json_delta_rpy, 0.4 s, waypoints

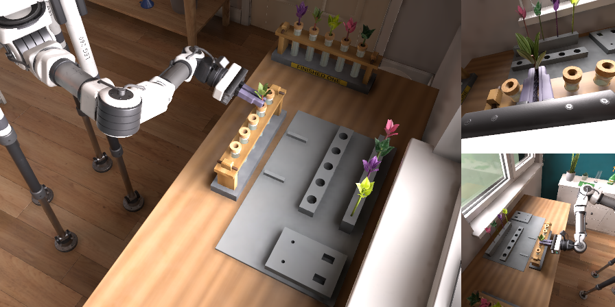R 622 444 943, 87 42 -24, 43 -90 0, 5. Base. Camera 1271 -163 1880, -47 37 -80, 60 80 1

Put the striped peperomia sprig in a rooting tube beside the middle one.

{"arm": {"position": {"x": 0.1, "y": -0.3, "z": 0.0}, "rotation": {"roll": 0.0, "pitch": 0.1, "yaw": 0.0}, "grip": 0.18}, "base": {"forward": 0.1, "left": 0.1, "turn_left": 0.0}}
